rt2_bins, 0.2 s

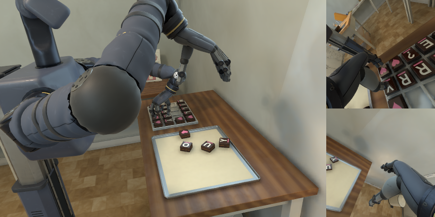R 488 -141 408, 0 0 -100, 100 0 0, 96, tips 15 -12 123, 21 106 124, 4 106 125, -13 107 122, -28 104 102. L 373 382 69, 0 0 -100, 99 11 0, 53, tips 15 -13 125, 24 -80 126, 6 -81 125, -10 -40 65, -22 -39 59. Camera 374 -742 601, 1 91 -41, 99 -5 -10

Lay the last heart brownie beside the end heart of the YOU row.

0 128 128 128 128 128 128 0 128 128 128 128 128 128 128 128 128 128 128 128 128 128 128 150 96 128 128 128 130 113 128 128 128 128 128 128 128 128 128 128 128 128 128 128 128
